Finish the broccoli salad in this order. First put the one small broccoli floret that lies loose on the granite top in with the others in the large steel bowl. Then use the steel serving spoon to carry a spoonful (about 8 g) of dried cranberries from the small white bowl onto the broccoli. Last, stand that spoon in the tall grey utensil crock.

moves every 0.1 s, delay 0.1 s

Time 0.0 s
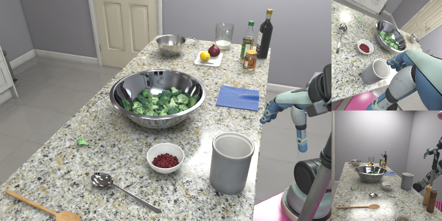C535 R559596355500600500455500589080t513490603i518589604m503590605r489590602l476588586e648615362

hold
R501499500
R502495502500498500500
R503489506499494501500
R504483511498490501500e507491514
R505476516497486501500e508488519
R504471521497483502500e509485526
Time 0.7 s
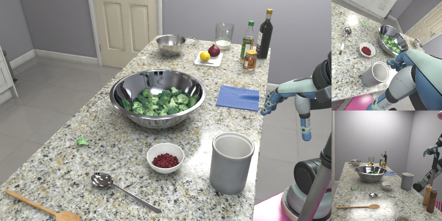C535 R560590358499600498446501584080t513490603i518589604m503590605r489590602l476588586e650612366

R504467528497480503500e509482533
R502464533497478503500e508481538
R498463542498476504500e505480543
R492464551498477505500e502480548
R486468560497478505500e496481551
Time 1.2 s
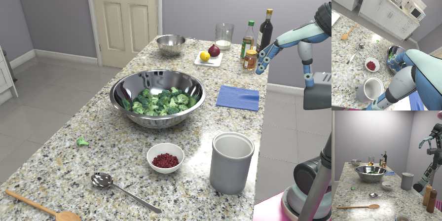C535 R560572377495600493417500556080t513490603i518589604m503590605r489590602l476588586e653603384

R479474565497479505500
R471480569498479505500
R463488570500480505500
R454497570501481506500e473491553
R448505566502482506500e469495551
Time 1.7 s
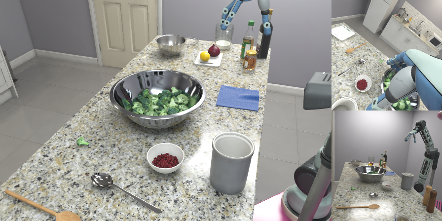C535 R545561414490599487402493520080t513490603i518589604m503590605r489590602l476588586e647594413

R443514560503483505500
R438522556505484505500
R437529549506486505500e459505534
R438533540507487504500e458507527
R438538534507488503500e457510522
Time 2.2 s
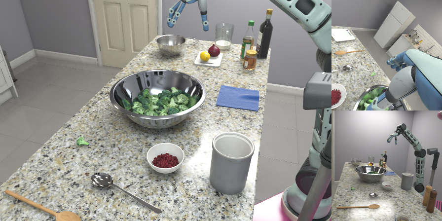C535 R512572445485598491402484489080t513490603i518589604m503590605r489590602l476588586e627594437

R444538527507490503500e461511517
R449537520508491503500e464511512
R455536515508492502500e467511509
R461532511507493501500e471510506
R469526507506495501500e477509503
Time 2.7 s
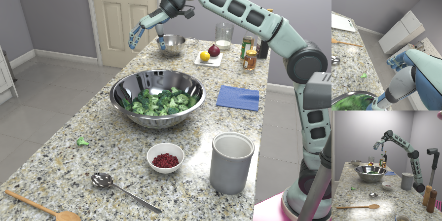C535 R484592458482598502406484470080t513490603i518589604m503590605r489590602l476588586e606600446

R477520504504496501500e483507501
R486514502503497501500
R493507500
hold
R501499500
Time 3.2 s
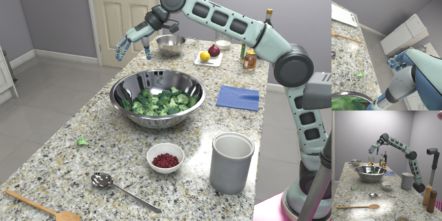C535 R474601460481598506408484463080t513490603i518589604m503590605r489590602l476588586e597603447

hold
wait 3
R502498498
R502497498
hold
hold
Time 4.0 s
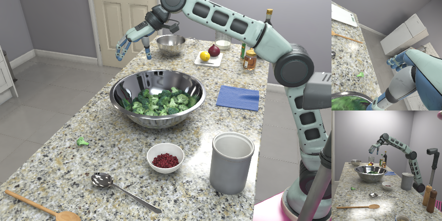C535 R474600460481598506408484463080t513490603i518589604m503590605r489590602l476588586e598603447

R494508497503498500500t500501500i500499500m500499500r500499500
R485518496505496500500i500499500m500499500r500498500l500498501
R477527494507494501500t500509502i500495501m500495500r500498500
R473532492508492501500t500503501i500497501m500496500r500497500l500498501
R470536492509491501500
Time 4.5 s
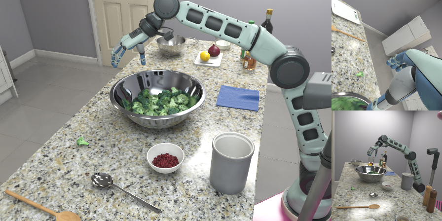C535 R468607459480597512410486458080t513492604i518587605m503588605r490588602l476586587e594605447

R468537492510491501500t499500500i500499500r500497500
R469537492510492501500t500506501i500497501m500499500l500498501
R469537491509492501500t500503500i500497500m500497500r500497500l500501500
R469536492509492501500t501509501i500495501l500498501
R469537492510491501500t500500499i500499499m500497500r500497500l500501500
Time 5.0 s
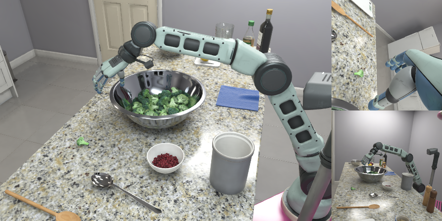C535 R451628456476594525419494442072t512498605i518582606m503584605r490584602l476585587e581612448

R470537493510491501500t500504500i500499500l500496502
R470538494509492501500t500513500i500494500m500495500r500497500l500496502
R471539493508493501500t500502500i500499500m500499500l500498501
R473539495508493501500t500507500i500496500m500497500l501498501
R474540497508493501500t500492499i500502499m500499500
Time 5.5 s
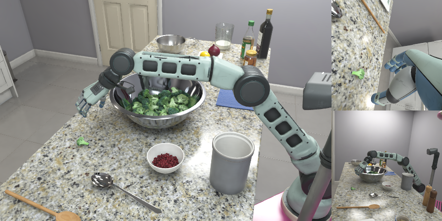C535 R433649453470588536428504430057t513508605i518577606m503579605r490580602l476581589e567623448

R476540498507493501500
R481536499506495501500
R487527500504497500500i500501500
R493514500503498500500
R499504500
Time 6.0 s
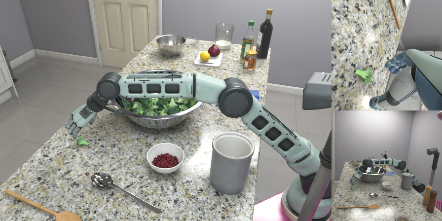C535 R421669452465583543436513424065t513501604i518579605m503578605r490580602l477580590e556633448

hold
hold
hold
hold
R496506499t500504500i500498500m500499500r500497500l500498501
R491515499t500507501i500496501m500498500r500495500l500496501
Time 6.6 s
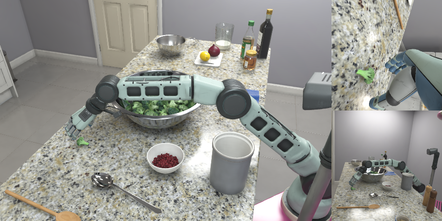C535 R420671453465583544436513424065t513500604i518579605m503578605r490579602l477580590e555634448

R491520499t500502500i500499500m500499500l500497501
R495519499t500505500i500497500m500498500r500496500l500497501
R499517499t500501500i500499500m500497500
R501515500m500499500
R502508500t500505500i500497500m500498500
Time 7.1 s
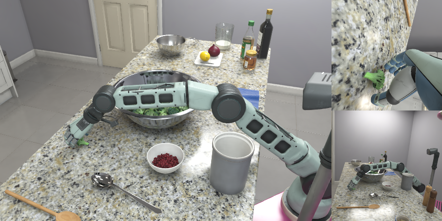C535 R417681453465583544436514424056t513506605i518575606m504575605r490573602l477575592e552638448

Rt500500499i500501500m500499500
Rt500504500i500498500m500498500
R501499500t500504500i500497500m500497500r500495500l500495500
Rt500506500i500496500m500497500
Rt500505500i501495500m500497500r500495500l500496500
Rt500505500i501495500m500497500r500496500l500497500
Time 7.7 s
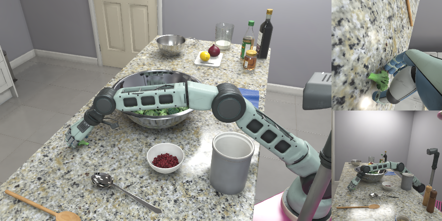C535 R417683453465583544436513424047t513512605i517573605m504572605r490569602l477570592e552638449

Rt500504500i501495500m500496500r500496500l500497500
Rt500504500i500495500m500496500r500496500l500496500
Rt500504499i500495500m500496500r500496500l500496500
Rt500504499i500496500m500496500r500496500l500496500
Rt500504499i500496499m500496499r500496500l500496500
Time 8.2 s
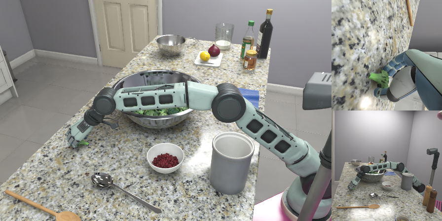C535 R417683453465583544436513424035t513519604i517566605m504566605r490563602l477565592e552638449

Rr500497500l500497500
R501496499t500501500i500498500m500498500r500498500l500498500
R501488499
R501477499r500499500l500499500
R501468499t500502500i500498500m500499500r500499500l500498500
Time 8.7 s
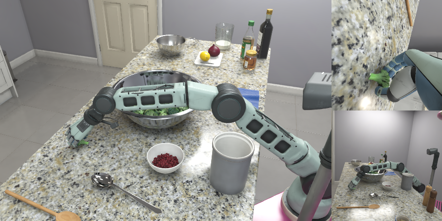C535 R416681453465583544436514424030t513520604i517563605m504562605r490559602l477561592e552638448

R501463499r500499500
R501467499t500503500i500498500m500499500r500499500
R501474499i500497500m500499500r500499500l500499500
R502485500m500499500r500499500
R502493500t501503499i500496499m500499500r500499500l500499500
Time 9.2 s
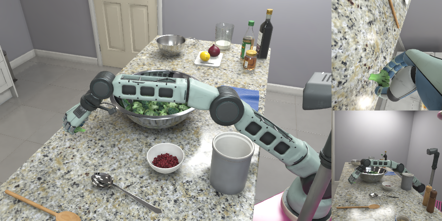C535 R416666452465583544436513424028t513521604i518563606m504561605r490557602l477559592e550641447

Rt501504499m500499500r500499500l500499500
Rm500499500
R502497500i500497500
R508489504498502500500
R516480510496505499500
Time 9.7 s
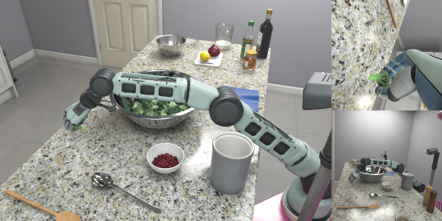C535 R417664453465583544436513424027t513521604i518563605m504559605r490556602l477558592e550641447

R524470515495507499500
R529465517494509498500t501504499i500496499
R534465520493510498500e526473505
R537469523493510498500m500499500e530470506
R541475525493510498500t501505500e536469508
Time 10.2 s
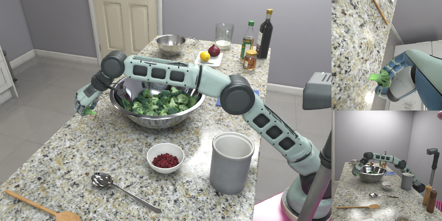C535 R429650461473588540427508432027t513522604i518563605m504559605r490556602l477558592e560629450

R542483527493510498500i499496500e538470509
R544491528493509498500t501505499e540471508
R545497528493509498500t501506499i499494500m500499500r500499500l500499500
R545501527494508498500i500494499r500498500
R544504527494508498500i500493499l500499500
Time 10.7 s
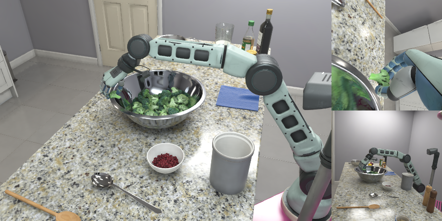C535 R452643475483593531416503446026t513522604i517563606m504558605r490556602l477557592e581613454

R543508527494508498500
R540512525495508498500
R534518521496507498500
R527524516496505499500
R520531511496504499500
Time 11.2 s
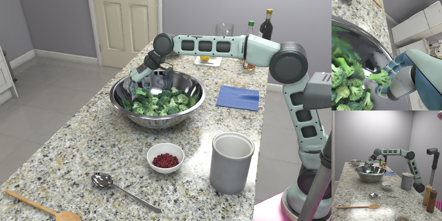C535 R474649488490597524409501458025t513522604i518562606m504557605r490554602l477556592e599604455

R515533508497504499500
R511531506498503499500
R509525505499502499500t501505499i500496499l500499500
R505513502t500502500i500499500l500499500
Rt500499500i500501500m500501500r500501500l500501500
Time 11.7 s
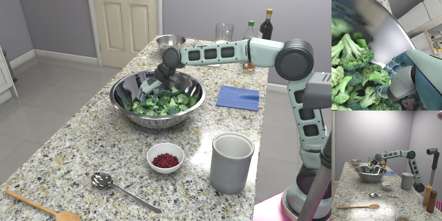C535 R481666493492598520407500464025t513522604i518562606m504557605r490554602l477556592e603603456

Rt500498500i500502500m500503500r500503500l500503500
Rt500496500i500503500m500504500r500504500l500505500
Rt500496500i500504500m500505500r500505500l500505500
Rt500488500i500510500m500511500r500514500l500513500
Rt500489500i500506500r500514500l501511500
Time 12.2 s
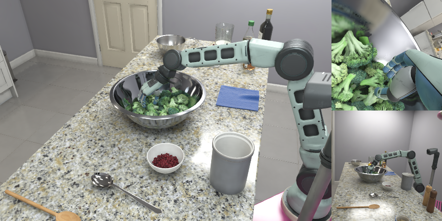C535 R482667493493598519407500464033t513518605i518566606m504562605r490558602l477560592e603603456

hold
Ri500499500l500504499
hold
Rl500502500
hold
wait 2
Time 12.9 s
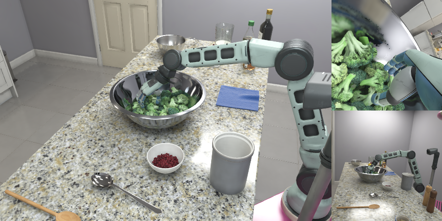C535 R482667493493598519407500464051t513507605i518572606m504571605r490572602l477574592e603603456

hold
R500499499
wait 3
Ri500501500
Rt500496500i499505500m500491498r500494499l500499500
Rt500490500i497511500m500473483r500477491l502484500
Rt500485499i496514498m501468467r501464471l504467489
Rt500487499i496511498m502479464r502471459l505462468
Rr502487466l503478461
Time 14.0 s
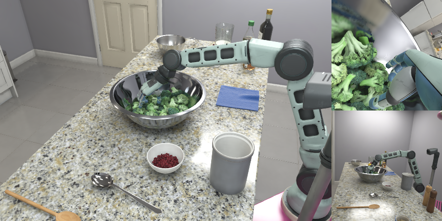C535 R482667493493598519407500464053t513498605i515583606m504544587r490547590l479555591e603603456

Rt500497499r501498483l501494475
Rm500499496l500502490
Rr500500498l501500498
R499493496500501500500t500501500i500499500l500500498
R497481491499502500500
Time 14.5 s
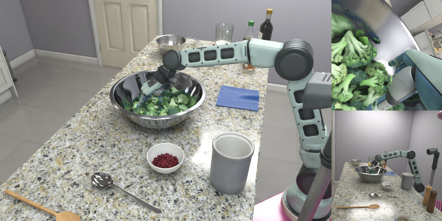C535 R482667493493598519407500464060t513490603i513589604m505536563r492534556l482533553e603603456

R495468484499502500500t500505502i500497501l500500498
R493459479498503500500t500502501i500498501
R490456472498503500500t500506501i500494501
R488458467498504499500t500509501i500490502m500500498r500500498l500500498
R486467460497505499500t500505500i500495500m500501500r499500500l500500499
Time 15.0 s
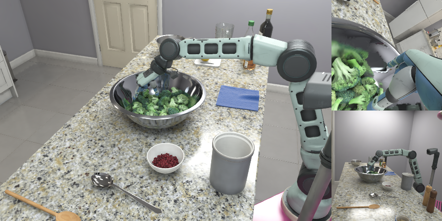C535 R478651484494598517405499468053t513494605i513584605m505536562r492534556l482533551e603602452

R484481455497505500500t500503500i500498500m500500501r500500501
R483491451497505500500t500502500i500498500m500500501r500500501
R482496448497505499500t500501500i500499500
R482500449497505499500t500508500i500492500
R481501449497505500500t500502500i500498500m500500499r500500499
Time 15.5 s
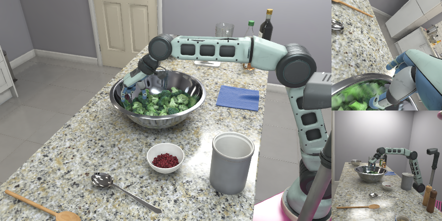C535 R469641460497599512403499477043t513501605i513577606m505536562r492534556l482533550e598603445

R481502448496506500500t500500499m500500501r500501500e483506480
R482503449497506499500t500506499i500494499m500500501r500500501
R483508450497505499500t500510500i500492500r500500501
R483514452497504500500t500511500i500490499
R484523454497504500500t500511500i500489500
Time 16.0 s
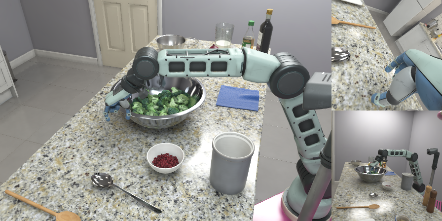C535 R458644432499600506401500488030t513510604i513569606m505536563r492534556l482533550e588606435

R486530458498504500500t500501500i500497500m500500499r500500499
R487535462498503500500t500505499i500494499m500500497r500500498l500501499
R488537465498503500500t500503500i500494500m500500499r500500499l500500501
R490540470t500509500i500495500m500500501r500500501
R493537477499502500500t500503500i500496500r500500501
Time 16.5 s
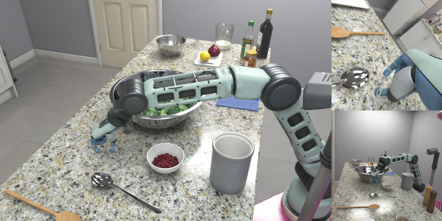C535 R450661410500600501400500494015t513519604i513558605m505536561r492534555l482533549e579611426

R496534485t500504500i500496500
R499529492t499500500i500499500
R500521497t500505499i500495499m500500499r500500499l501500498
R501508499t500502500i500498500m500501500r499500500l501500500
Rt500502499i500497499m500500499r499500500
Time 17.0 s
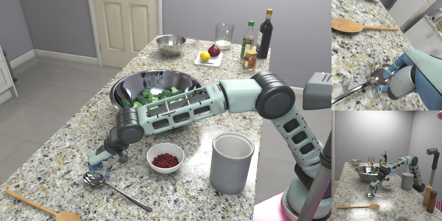C535 R447678403500600500400500496007t513525604i513553605m505536562r492534555l482533550e575615422

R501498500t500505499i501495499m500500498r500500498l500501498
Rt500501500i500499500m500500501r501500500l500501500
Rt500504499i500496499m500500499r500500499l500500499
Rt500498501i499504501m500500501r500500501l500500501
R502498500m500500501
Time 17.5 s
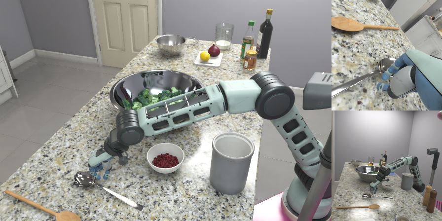C535 R447679403500600500400500496000t513529603i514548604m505537561r492534554l482533549e575615422

Rl500500501
hold
hold
R505497490500502500500
R510496478500503500500
R515495469500503500500
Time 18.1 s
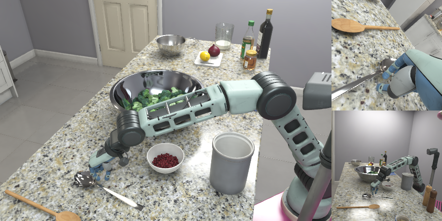C535 R448678400500600500400500498005t513527604i513552605m505537563r492534555l482533550e576614421

R516496468500504500500
R513502472500503500500
R510508479500502500500
R507513487
R505514494500501501500
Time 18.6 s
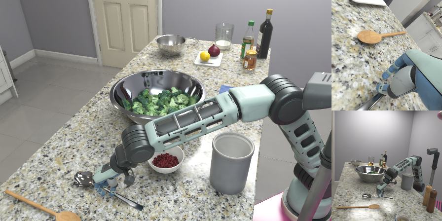C535 R454680386500600500400500503005t513527604i513552605m505537563r492534555l482533550e580613413

R508510505500503500500
R512503516500504500500
R514499522500505500500
R513499524500506500500
R511498524500507500500
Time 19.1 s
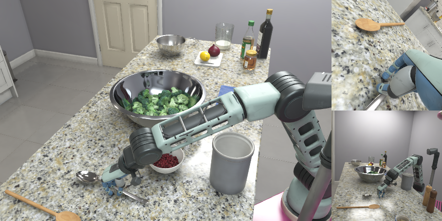C535 R459684392500600500400500510005t513527604i513552605m505537563r492534555l482533550e584610413

R509499524500507500500
R507499525501508500500
R505498525501509500500
R502499525500510500500
R499499526500510500500e499501496
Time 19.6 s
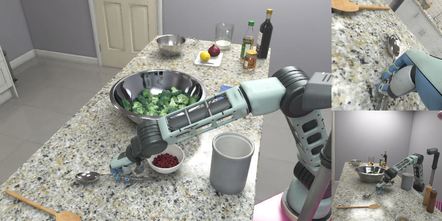C535 R463684406500600500403500525005t513527604i513552605m505537563r492534555l482533550e588607414

R497499525500510500500
R495498525500509500500
R492498524501509500500
R492497521500510500500
R496489511499513501500
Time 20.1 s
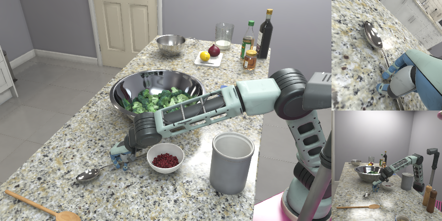C535 R460684419500600500409500541005t513527604i513552605m505537563r492534555l482533550e586609413

R501482504499516502500t500498500i500502500
R501484501499517503500
R499491505499518503500t500496500i500504500
R498496507499519503500
R498498509498519503500t500496500i500504500
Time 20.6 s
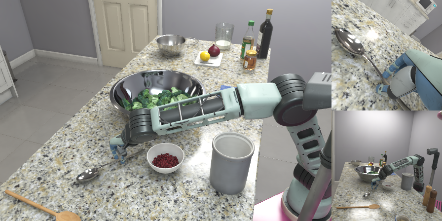C535 R458678423496600498426498567009t513524604i513555605m505537563r492534555l482533550e585611408

R497499509498519502500t500496500i500504500
R498499509499518502500t500496500i500504500
R498499507499516502500t500497500
R499499505499512502500
R499499503500507501500
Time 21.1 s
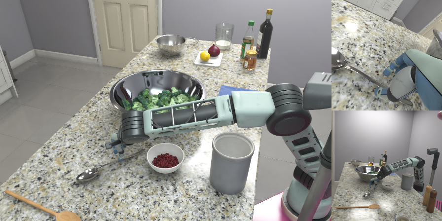C535 R457678427491599497452498587017t513519604i513560605m505537563r492534555l482533550e580615403

hold
R501498500500500500500
hold
R502499500
R503501501500501500500
R504502501
R504503501500502500500
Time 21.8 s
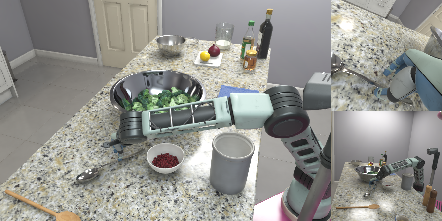C535 R457678428490599497455498589017t513518604i513560605m505537563r492534555l482533550e579616402

R504504502500502500500
R504504502500502500500
R504503501500502501500
R503503501500502501500
R503504501500502500500
